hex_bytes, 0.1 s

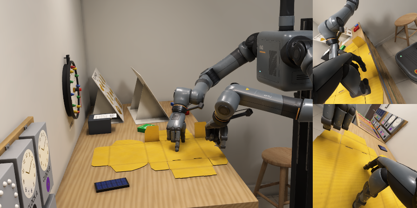R 71 516 1404, -1 100 -2, -41 -2 -91, 67, tips 15 -12 122, 28 99 126, 6 44 73, -13 40 66. L 217 482 1265, 0 100 -1, 27 0 -96, 10, tips 17 -28 108, 26 -64 109, 6 -44 75, -13 -40 66. Base. Camera 1331, -1 23 97, 100 5 0

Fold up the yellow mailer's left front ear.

8008008008008008005618008008008008008008008008008008008007C284C80E8397EA792D798008298048077D2804800800800800800800800800800
